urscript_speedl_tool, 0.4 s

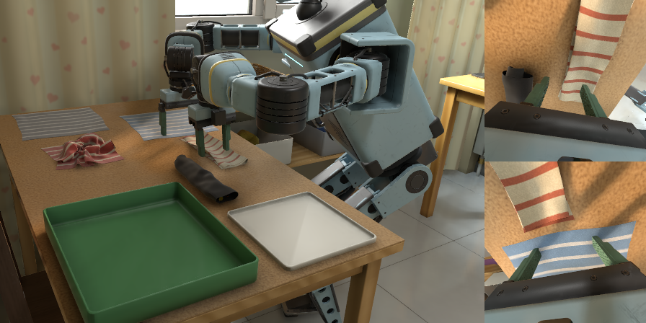R -159 492 1361, 0 100 0, -86 0 -51, 99. L -50 467 1155, 7 100 3, 85 -8 52, 61. Base. Camera 506, 2 40 92, 100 -5 0

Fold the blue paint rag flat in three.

speedl(in_tool([-0.003, -0.001, -0.041, 0.00, 0.00, 0.00]), a=5) # right
rq_move(25) # right
speedl(in_tool([0.022, 0.007, -0.037, 0.06, 0.01, 0.00]), a=5) # left
rq_move(114) # left
set_base([0.000, 0.000, 0.000])
